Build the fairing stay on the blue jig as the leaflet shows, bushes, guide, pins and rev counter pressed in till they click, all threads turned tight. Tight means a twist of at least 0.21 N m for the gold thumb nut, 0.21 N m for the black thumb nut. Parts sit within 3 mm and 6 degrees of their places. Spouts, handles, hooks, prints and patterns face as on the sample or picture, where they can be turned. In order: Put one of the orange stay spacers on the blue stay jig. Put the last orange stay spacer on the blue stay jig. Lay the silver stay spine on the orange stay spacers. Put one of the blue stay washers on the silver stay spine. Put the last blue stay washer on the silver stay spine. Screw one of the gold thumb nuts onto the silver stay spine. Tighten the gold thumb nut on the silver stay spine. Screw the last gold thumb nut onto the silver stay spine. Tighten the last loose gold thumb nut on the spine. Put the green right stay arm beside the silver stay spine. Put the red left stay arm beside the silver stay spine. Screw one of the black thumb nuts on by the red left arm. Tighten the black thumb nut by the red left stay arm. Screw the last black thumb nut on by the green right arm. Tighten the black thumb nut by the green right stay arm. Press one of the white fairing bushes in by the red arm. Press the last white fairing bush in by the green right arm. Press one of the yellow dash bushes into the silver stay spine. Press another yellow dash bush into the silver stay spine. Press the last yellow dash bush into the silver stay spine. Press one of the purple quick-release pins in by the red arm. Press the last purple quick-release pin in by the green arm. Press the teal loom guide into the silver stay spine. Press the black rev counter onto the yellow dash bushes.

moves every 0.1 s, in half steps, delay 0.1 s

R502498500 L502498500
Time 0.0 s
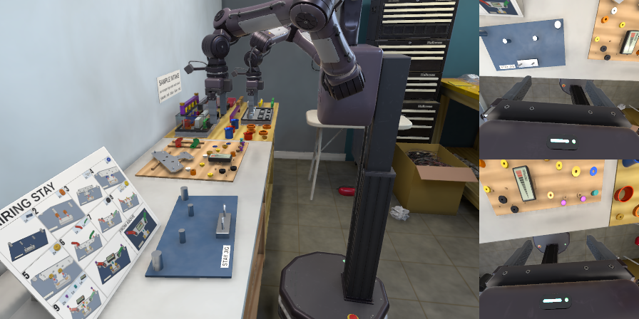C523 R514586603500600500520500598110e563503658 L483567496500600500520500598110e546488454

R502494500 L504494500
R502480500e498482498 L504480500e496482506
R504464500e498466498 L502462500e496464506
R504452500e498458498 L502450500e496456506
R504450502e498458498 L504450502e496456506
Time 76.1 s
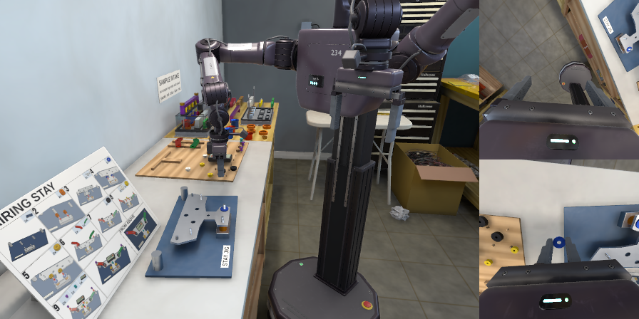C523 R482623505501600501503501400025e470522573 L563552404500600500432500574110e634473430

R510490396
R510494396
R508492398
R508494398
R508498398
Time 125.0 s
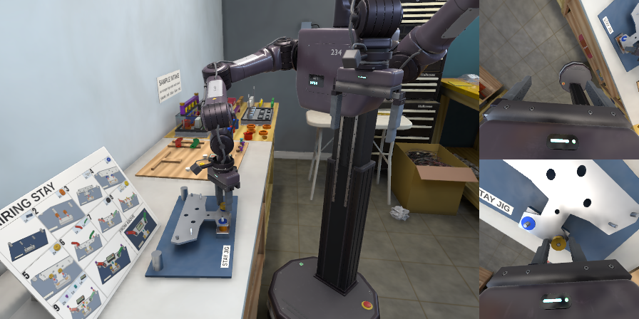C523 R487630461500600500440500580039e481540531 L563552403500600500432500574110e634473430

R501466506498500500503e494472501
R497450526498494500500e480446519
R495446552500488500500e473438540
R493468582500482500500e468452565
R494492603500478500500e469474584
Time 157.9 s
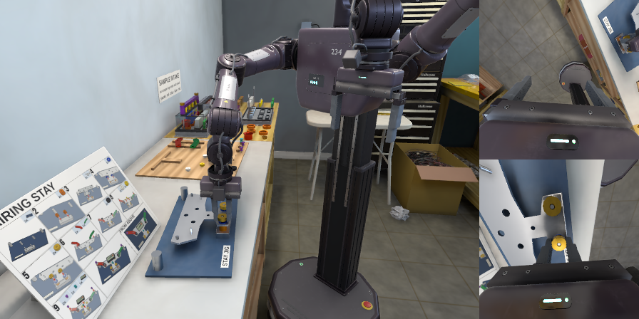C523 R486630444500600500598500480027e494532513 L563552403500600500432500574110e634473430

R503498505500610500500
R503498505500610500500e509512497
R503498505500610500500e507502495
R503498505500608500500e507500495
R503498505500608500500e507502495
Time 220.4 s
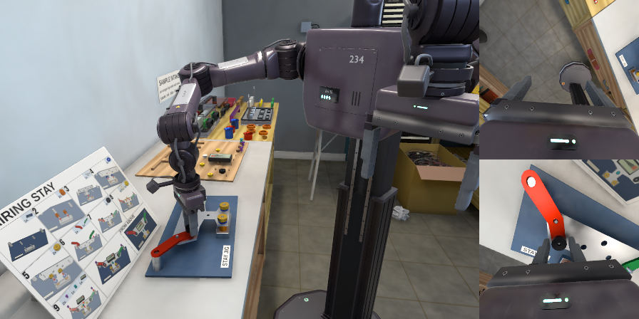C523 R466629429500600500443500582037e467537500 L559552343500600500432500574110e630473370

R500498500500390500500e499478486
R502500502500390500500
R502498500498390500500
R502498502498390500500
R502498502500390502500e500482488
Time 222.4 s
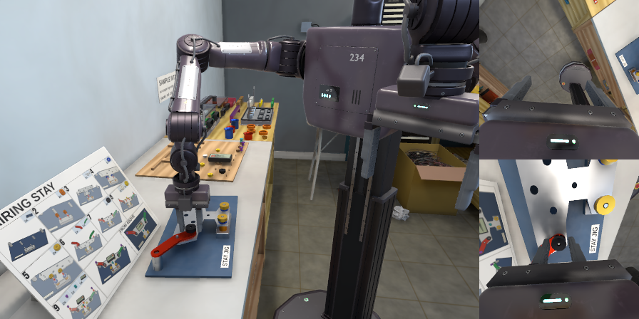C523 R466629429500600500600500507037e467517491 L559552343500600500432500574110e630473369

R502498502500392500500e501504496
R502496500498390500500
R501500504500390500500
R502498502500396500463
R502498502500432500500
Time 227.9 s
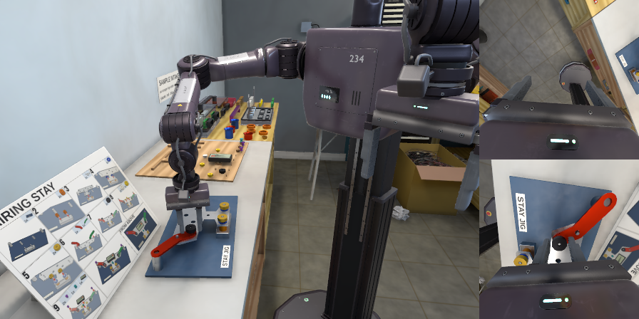C523 R466629429500600500404500472037e466530497 L559552343500600500432500574110e629473370

R502498502500390500500
R502498502498390500500
R502498502500390500500e501476482
R502498502500392500500
R502498500500390500500
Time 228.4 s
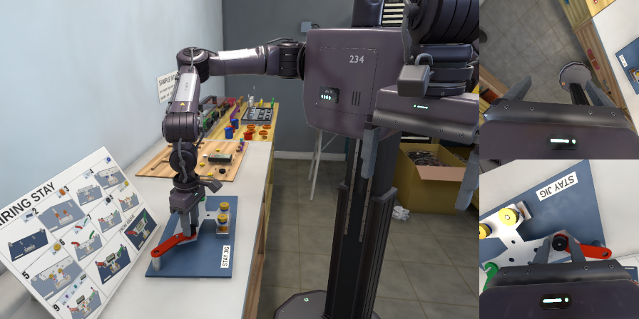C523 R466629429501600500476500403037e466525495 L559552343500600500432500574110e629473370

R502500502498390500500e502474486
R500498502498390500500
R502498502500390502500
R502498502500390500500e501492492
R502498502500390500500
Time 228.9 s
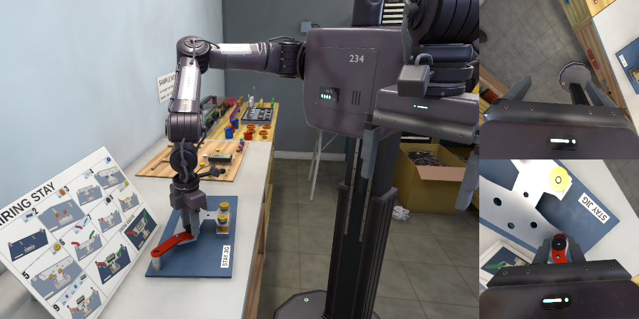C523 R466629429500600500572500431037e467518491 L559552343500600500432500574110e630473369

R500500502498390500500e501500496
R500498500498390500500e501502496
R499498504500390500500e501502496
R502498502500390500500e501502494
R502500502500390500500e501502494
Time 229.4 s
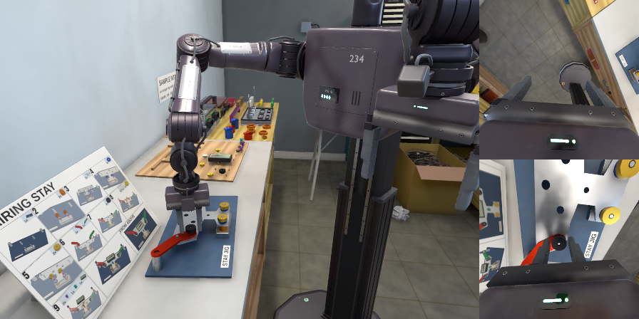C523 R466629429500600500596500528037e467517491 L559552343500600500432500574110e630473370

R502498500500396500463e498508500
R502498502500430500500
R502500502500466500500
R502500502500494500500
R502500502500516500500
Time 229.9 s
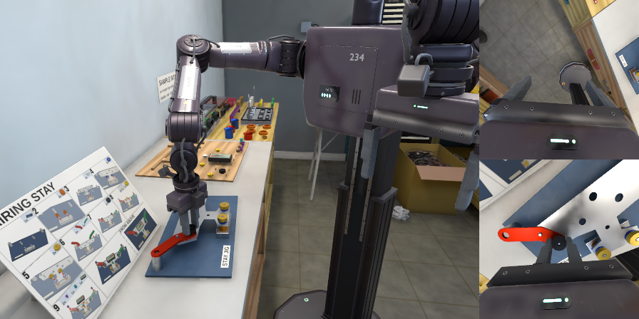C523 R466629429500600500551500586027e467517491 L559552343500600500432500574110e630473369

R502500502500556500500
R502500502500592500500
R502500502500608500500
R502500502500610500500
R502500502500610500500
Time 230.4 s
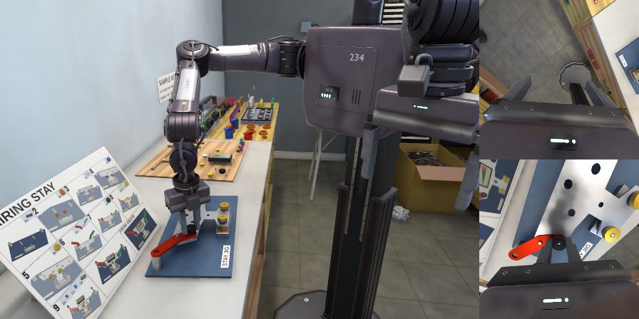C523 R466629429500600500591500542027e467522494 L559552343500600500432500574110e630473369

R502500502500610500500
R502500502500610500500
R502500502500610500500e500518498
R504500503500610500500
R504500503500610500500
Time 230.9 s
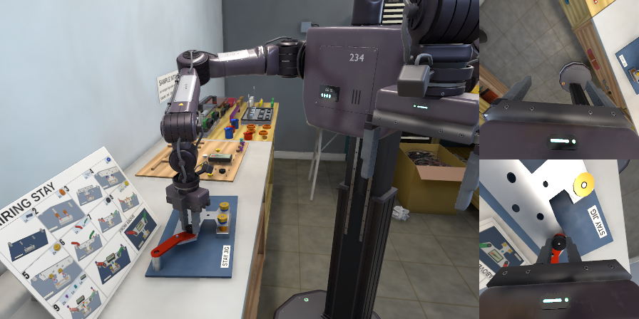C523 R466629429500600500582500443027e466528497 L559552343500600500432500574110e630473369

R504500503500610500500
R504500503500610498500
R504500503500610498500
R504500503500610498500e503518496
R504500501500610498500
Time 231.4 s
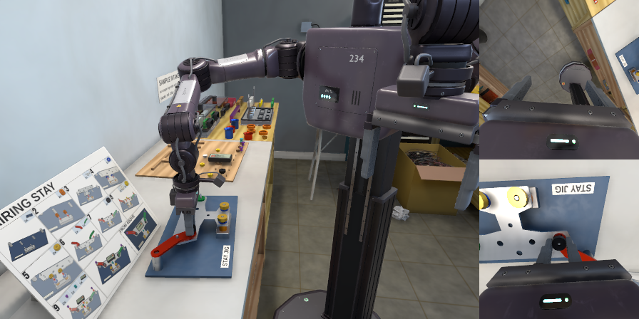C523 R465629429500600500492500400027e467534499 L559552343500600500432500574110e630473369

R504500501500610498500e503514496
R504500501500610498500e501502494
R504500501500610498500
R504500501500610498500e501498494
R502500500500610498500
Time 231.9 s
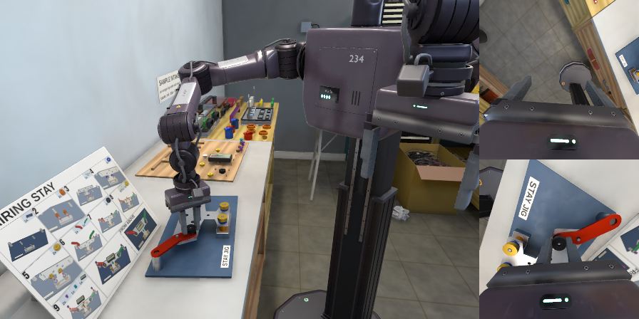C523 R466629429499600500410499457027e467536499 L559552343500600500432500574110e630473370

R502500500500610498500e501504494
R502500500498610498500e499496494
R502500500498610498500
R502500500498610498500
R502500500498610498500e504518503
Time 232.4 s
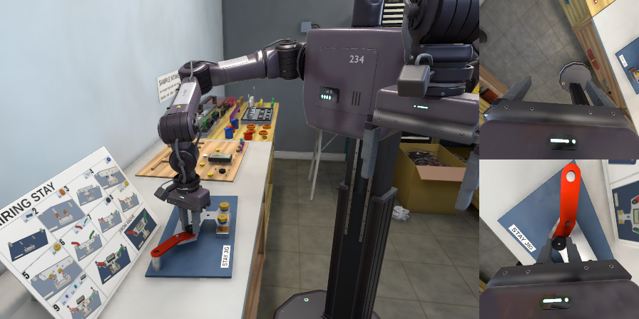C523 R466629429500600500418499557027e467536499 L559552343500600500432500574110e629473370

R502500500498604498510
R502500500498564500500
R502500500498522500500
hold
R502500502
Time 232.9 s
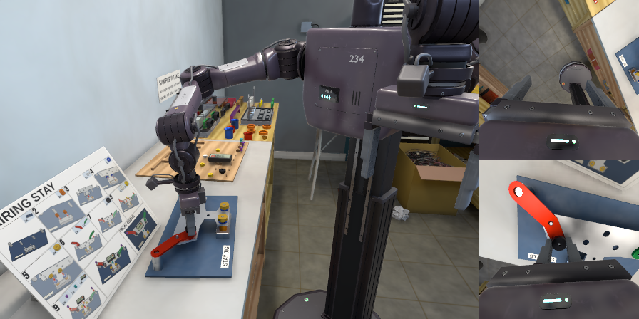C523 R466629429500600500474500597031e468540500 L559552343500600500432500574110e629473370

R502498502500500500500
R502498502
hold
hold
R502498502500454500500
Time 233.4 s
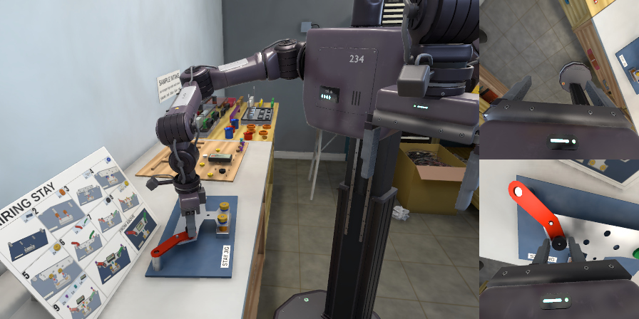C523 R466629429500600500474500597037e468540500 L559552343500600500432500574110e630473370

R502498502498408500500e497484493
R502498500498390500500
R500498502500390500500
R502498502500390500500e498480487
R502500502500390500500
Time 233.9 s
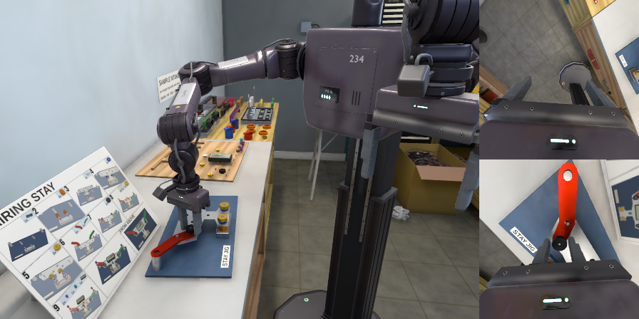C523 R466629429501600500410501543037e467536499 L559552343500600500432500574110e630473370

R502500502500390500500
R502498502500390502500
R502498502498390500500e499480486
R500498502498390500500
R502498502500390500500
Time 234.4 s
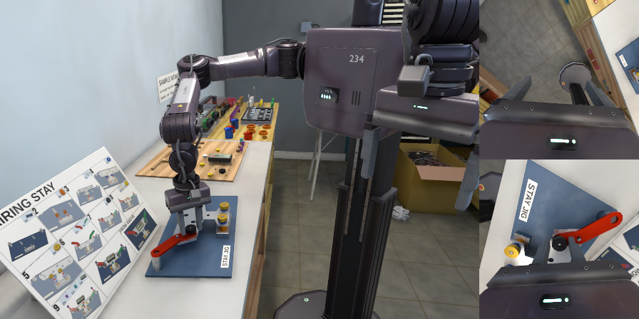C523 R466629429501600500417501444037e466531497 L559552343500600500432500574110e629473369

R502498502500390502500
R502498500500392500500e501478482
R502500502500390500500
R502498502498390500500
R502498502498390500500e502476486
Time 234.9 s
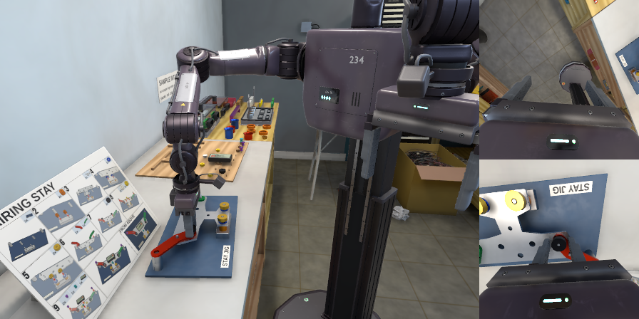C523 R466629429500600500508500400037e466525495 L559552343500600500432500574110e629474370

R502498502500390500500
R500498502500390502500
R502498502498390500500
R502498502500392500500
R500498502500390500500e502490488
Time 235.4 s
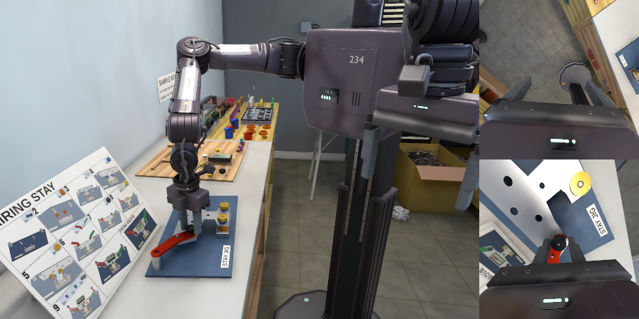C523 R466629429501600500590499456037e467519492 L559552343500600500432500574110e629473370

R500500502500390500500e501504492
R502500502498390500500e500502498
R502500502498390500500e500504498
R500496500500390500500e501502494
R502498502500396500463e501504492
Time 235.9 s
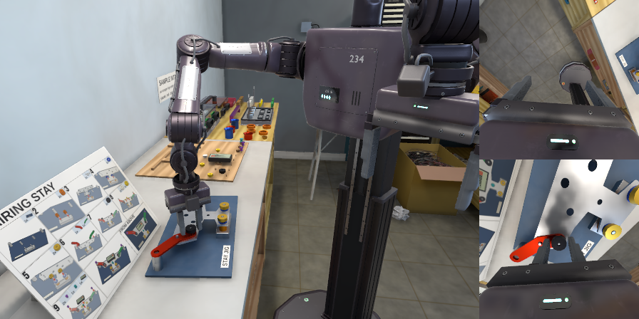C523 R466629429501600500583500556037e467517491 L559552343500600500432500574110e630473370

R502498502500428500500
R500498502500466500500
R502498502500494500500
R502498502500518500500
R502498502500556500500
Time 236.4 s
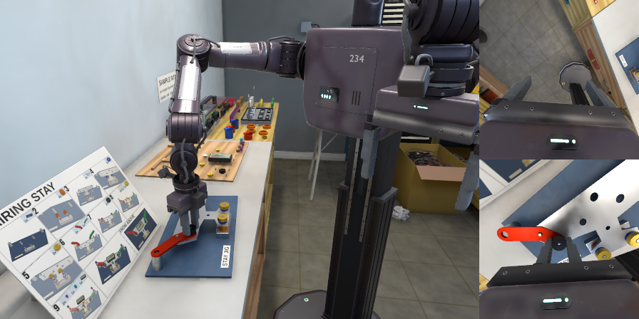C523 R466629429501600500553499585027e467517491 L559552343500600500432500574110e630473369

R502498502500592500500
R502498502500608500500
R502498502500610500500
R502498502500610500500
R502498502500610500500
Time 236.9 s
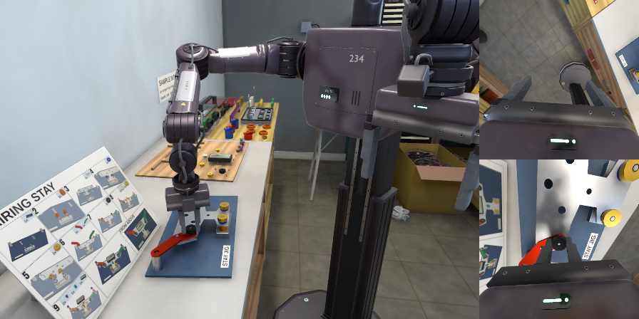C523 R466629429501600500599499512027e466523494 L559552343500600500432500574110e630473369

R502498502502610500500e502518502
R504498503502610500500
R504498503502610500500
R504498503502608500500
R504498503502608500500
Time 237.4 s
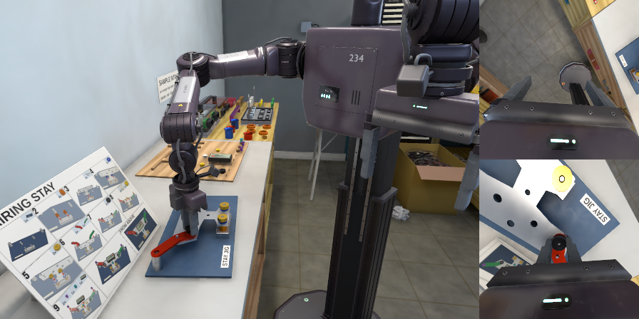C523 R465629429500600499560499420027e466529497 L558552343500600500432500574110e630473369

R504498503502610500500e502518498
R504498503500610498500
R504498503500610498500
R504498501500610498500
R504498501500610498500e503516494
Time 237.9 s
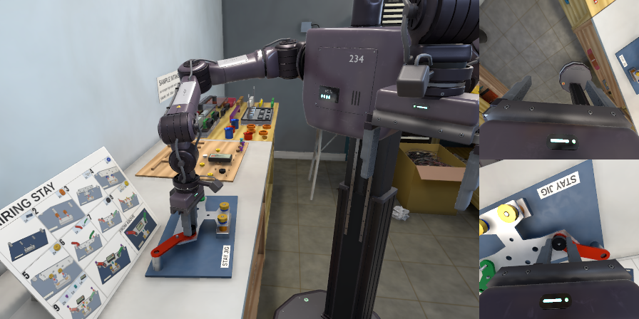C523 R465629429500600499461499408027e467535499 L559552343500600500432500574110e630473369

R504498501500610498500e500496488
R504498501500610498500
R504498501500610498500e501504492
R504498501500612498500e501500494
R502498500500610498500
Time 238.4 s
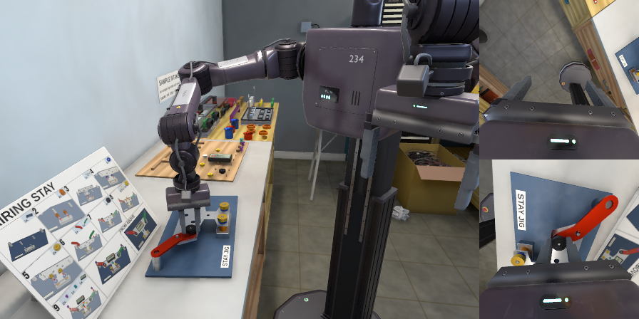C523 R466629429499600500401499487027e467536499 L558552343500600500432500574110e630473370

R502498500500610498500e501500494
R502498500498610498500e499494492
R502498500498610498500
R502498500498610498500
R502498500498604500510
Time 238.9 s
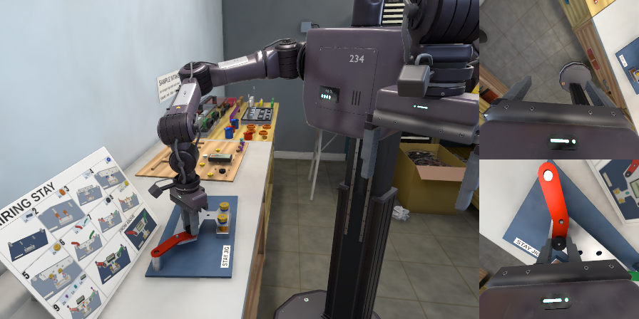C523 R466629429500600500439500579027e467537499 L559552343500600500432500574110e629473369

R502498500500564500500
R502498500498522500500
R502498500498504500500
hold
hold
hold
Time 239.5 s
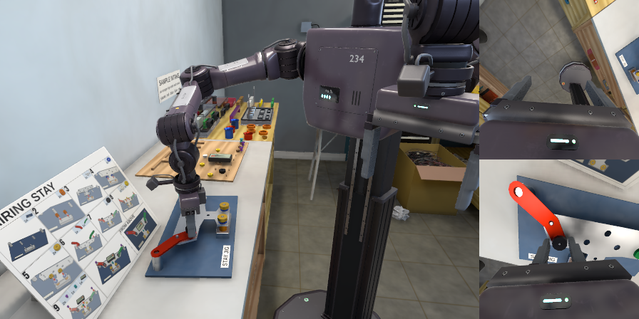C523 R466629429500600500474500597037e468540500 L559552343500600500432500574110e629473369

hold
R501498504500454500500
R502498502500408500500e497484491
R502498502500392500500
R502500502500390500500
R502500502500390500500e498480487
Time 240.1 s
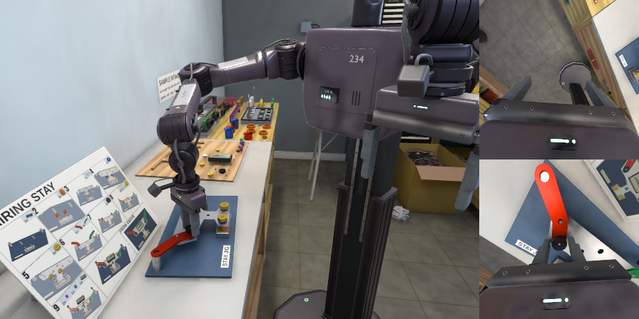C523 R466629429500600500428500569037e467537499 L559552343500600500432500574110e630473370

R500498502500390500500
R500498500500390500500
R502498502500390500500
R502498502498390502500e498478487
R502498502498390500500
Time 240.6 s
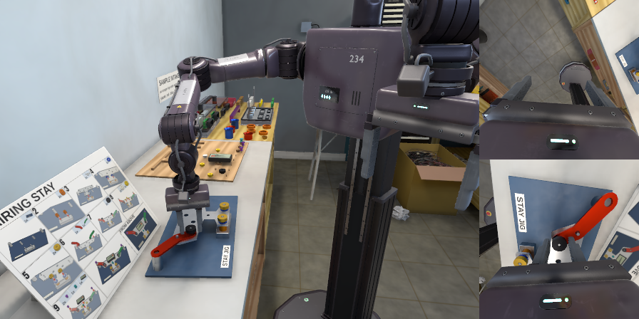C523 R466629429501600500404501472037e466532497 L559552343500600500432500574110e629473370

R502498502500390500500
R502498502500390500500
R502498502500390500500e502478486
R502498502498390500500
R502498500498390500500
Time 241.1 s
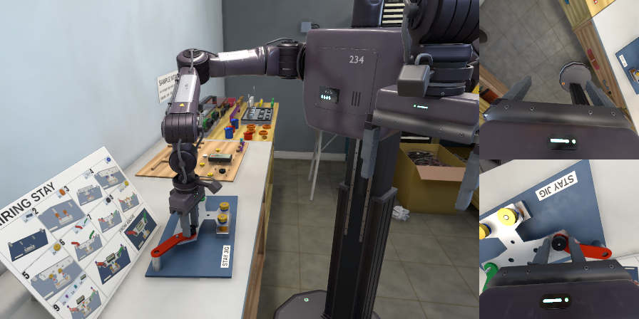C523 R466629429501600500476501403037e466526495 L559552343500600500432500574110e629473370

R502500502500390502500e503478482
R500498502500390502500
R502498502500390500500e506472479
R502498502500390500500
R500498502498390500500e501490492
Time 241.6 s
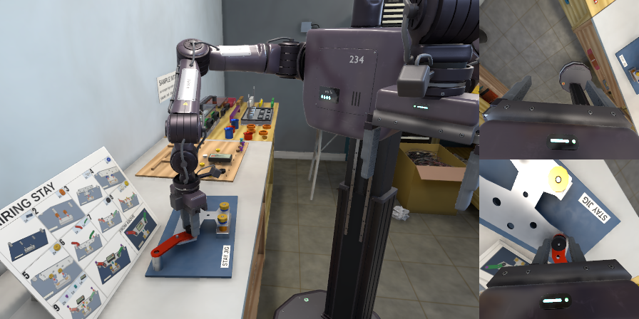C523 R466629429500600500572500431037e467519492 L559552343500600500432500574110e629474370

R502498500498390500500e501500492
R501500504500396500463e501506494
R502500502500424500500
R500498502500456500500
R502498502500486500500
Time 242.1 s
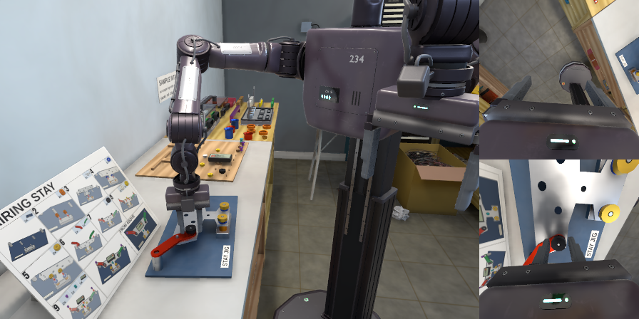C523 R466629429500600500599500517037e467517491 L559552343500600500432500574110e630473370

R502498502500514500500
R502498502500556500500
R502498502500592500500
R502498502500606500500
R504498503500608500500
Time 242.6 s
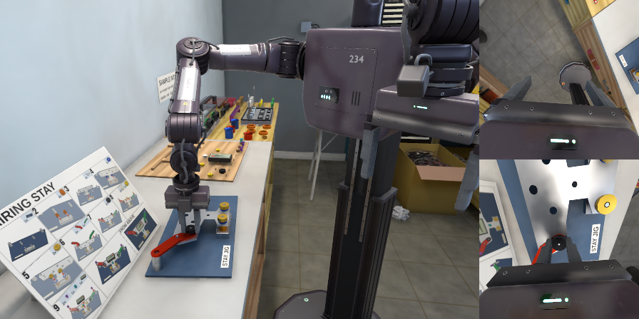C523 R466629429500600500599500486027e467520493 L559552343500600500432500574110e630473370

R504498503500610500500
R504498503500608500500e500518502
R504498503500608500500
R504498503500608500500
R504498503500610498500
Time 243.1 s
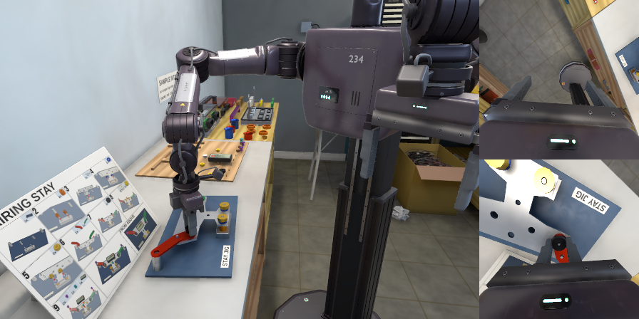C523 R465629429500600500539500408027e466526496 L558552343500600500432500574110e630473370

R504498503500610498500
R504498501500608498500
R504498501500608498500e502518498
R504500501500610498500
R504500501500610498500
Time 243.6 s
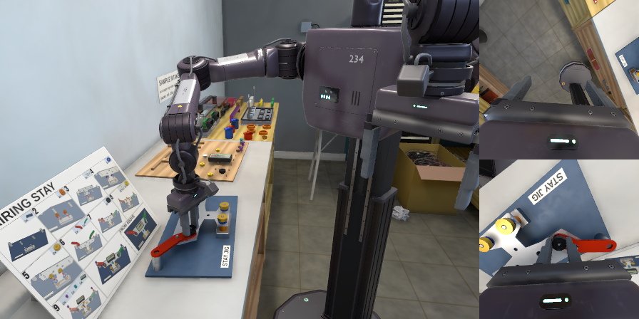C523 R465629429500600500440500420027e466532498 L559552343500600500432500574110e630473370

R504500501500608498500
R504500501500608498500e503514496
R502500500500608498500
R502500500500606498500e501500494
R502500500500594498500
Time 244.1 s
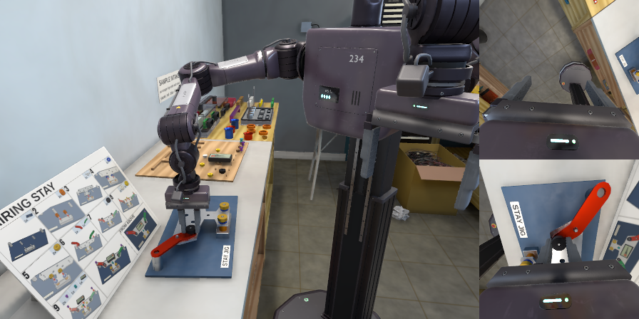C523 R466629429500600500400500510027e467537499 L559552343500600500432500574110e629473369

R502500500500578498500
R502500500500566500500e499494492
R502500500500556500500
R502500500500546500500
R502500500500538500500
